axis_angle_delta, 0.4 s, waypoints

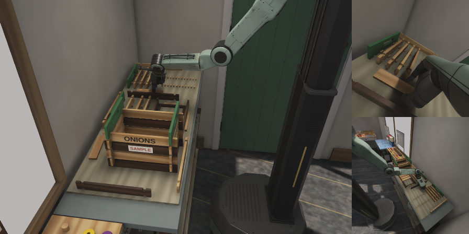R 665 -250 47, 14 0 -99, -1 -100 0, 27, tips 19 24 149, 20 88 150, 8 53 90, -14 48 80. Base. Camera 346 1273 948, 10 -81 -58, -99 -12 -1

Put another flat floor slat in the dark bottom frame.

position: 0.0 0.0 -1.8; rotation: -0.27 -0.16 0.95 0.1; gripper: 2.7; thumb: 0.0 0.1 0.0; index: -0.1 0.0 0.0; middle: 0.0 0.0 0.0; ring: 0.0 0.0 0.0
base: 0.0 0.0 0.0
